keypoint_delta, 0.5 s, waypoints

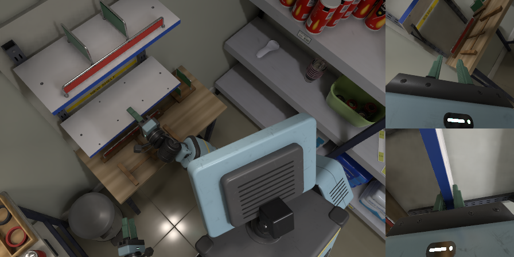R -166 1071 497, -71 1 71, -1 -100 0, 16. L -172 1264 122, -22 8 97, 46 89 3, 35. Base. Camera 1417, 6 92 38, 100 -6 0

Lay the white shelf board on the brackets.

R486502515499478500500510499 L500500500 B500500500
